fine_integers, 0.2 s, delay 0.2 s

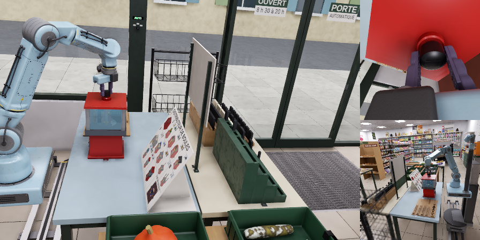R 446 245 1108, 0 0 -100, -76 -64 0, 35. Base. Camera 422 -1161 1625, 23 88 -42, 97 -22 9
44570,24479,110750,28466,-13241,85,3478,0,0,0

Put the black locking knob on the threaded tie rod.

45061,23108,110844,20318,-24023,107,0,-2,-2,0
